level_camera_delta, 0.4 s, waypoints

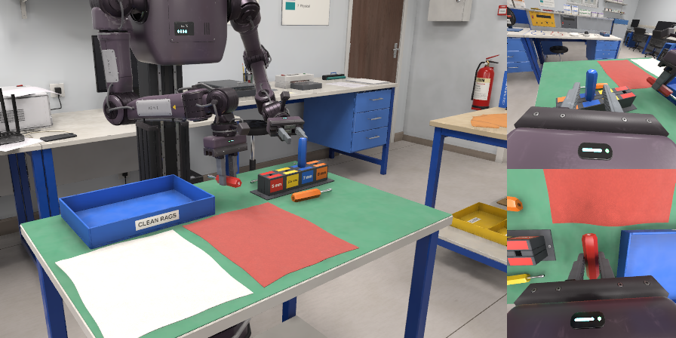R -65 397 1146, 6 100 -8, -75 -1 -66, 25. L 133 334 1343, 29 21 -93, -95 0 -30, 42. Base. Camera 1264, 0 31 95, 100 -1 0

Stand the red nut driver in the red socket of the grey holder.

R528461517470473476475 L500500500500500500500 B500500500
